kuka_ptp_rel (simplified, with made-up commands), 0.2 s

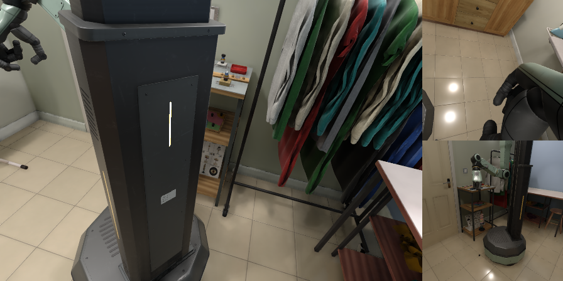R joints -21 -8 126 21 -107 -56, 348 166 911, -3 -26 -97, 8 96 -26, 17, tips 22 31 129, 23 82 131, 8 52 89, -13 48 80. Torso joints 733. Base. Camera -503 212 1209, 55 -58 -60, -65 -75 13

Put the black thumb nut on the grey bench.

PTP_REL {A1 0.28, A2 0.45, A3 -0.67, A4 0.14, A5 -0.06, A6 -0.21}
SET_base({forward -40.9, left 0.0, turn_left 0.00})
